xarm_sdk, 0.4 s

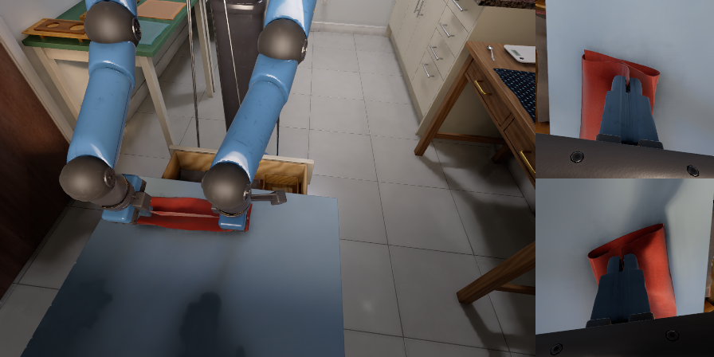R 542 -119 151, -35 0 -94, -94 -1 35, 2. L 531 108 153, -34 0 -94, 94 1 -34, 2. Base. Camera 892 199 727, -65 -5 -76, -11 99 3
right.set_servo_cartesian([541.5, -119.2, 150.7, 159.2, -0.1, -89.5])
right.set_gripper_position(19)
left.set_servo_cartesian([530.9, 108.3, 153.2, -159.9, -0.1, 90.6])
left.set_gripper_position(16)
base.move(0.0, 0.0, 0.0)

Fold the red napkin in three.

right.set_servo_cartesian([539.7, -119.2, 151.3, 159.3, -0.1, -89.5])
right.set_gripper_position(27)
left.set_servo_cartesian([529.4, 108.3, 154.0, -160.0, -0.2, 90.7])
left.set_gripper_position(26)
base.move(-0.1, 0.0, 0.0)
